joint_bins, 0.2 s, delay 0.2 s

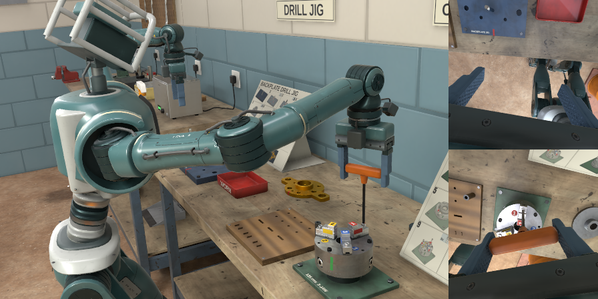R joints 103 48 -89 66 -86 102 166, 553 -365 234, 1 0 -100, 55 -83 1, 83. L joints 16 123 14 127 -46 93 -143, 269 318 312, 0 0 -100, 0 -100 0, 110. Torso joints 394. Base. Camera 48 -1234 628, 22 93 -31, 97 -25 -7

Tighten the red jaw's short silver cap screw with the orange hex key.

128 127 130 126 128 130 84 170 127 128 128 128 128 128 128 255 128 128 128 128
